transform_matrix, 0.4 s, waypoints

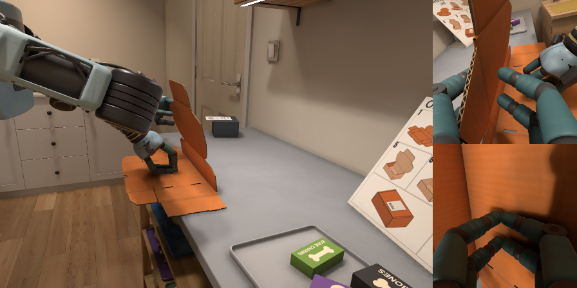R 459 -1 13, 62 0 -79, -79 0 -62, 0, tips 18 -9 131, 19 3 126, -19 4 126, -19 -8 131. L 489 98 145, 20 -94 -29, -96 -13 -25, 18, tips 19 -1 128, 19 -35 131, -19 -34 131, -19 -2 127. Base. Camera 261 -812 335, 38 88 -28, 92 -38 3
right matrix: 0.002 -0.786 0.618 0.459 -1.000 -0.001 0.002 -0.001 -0.001 -0.618 -0.786 0.013; gripper: 0.000; thumb: 0.018 -0.009 0.131; index: 0.019 0.003 0.126; middle: -0.019 0.004 0.126; ring: -0.019 -0.008 0.131
left matrix: -0.195 -0.961 0.197 0.489 -0.323 -0.126 -0.938 0.098 0.926 -0.246 -0.286 0.145; gripper: 0.018; thumb: 0.019 -0.001 0.128; index: 0.019 -0.035 0.131; middle: -0.019 -0.034 0.131; ring: -0.019 -0.002 0.127
base: 0.000 0.000 0.000

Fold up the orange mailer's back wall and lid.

right matrix: 0.003 -0.788 0.615 0.458 -1.000 -0.002 0.002 0.000 -0.001 -0.615 -0.788 0.009; thumb: 0.018 -0.007 0.130; index: 0.019 0.008 0.129; middle: -0.019 0.010 0.129; ring: -0.019 -0.003 0.129
left matrix: -0.189 -0.962 0.195 0.489 -0.321 -0.127 -0.938 0.098 0.928 -0.240 -0.285 0.143; gripper: 0.000; thumb: 0.019 -0.010 0.126; index: 0.019 -0.021 0.129; middle: -0.019 -0.018 0.128; ring: -0.019 -0.014 0.123
